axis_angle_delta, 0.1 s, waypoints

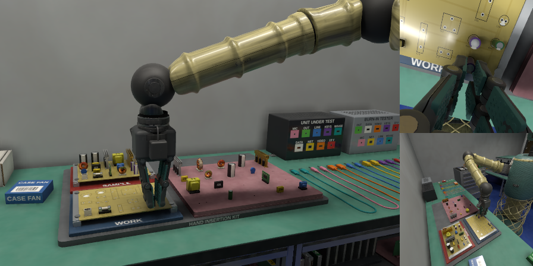R 723 -40 69, 1 0 -100, -24 -97 0, 11. Camera 144 251 359, 80 -56 -23, -57 -82 3

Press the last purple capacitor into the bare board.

position: 0.0 0.0 -0.4; rotation: 0.08 0.51 -0.86 0.3; gripper: 0.0
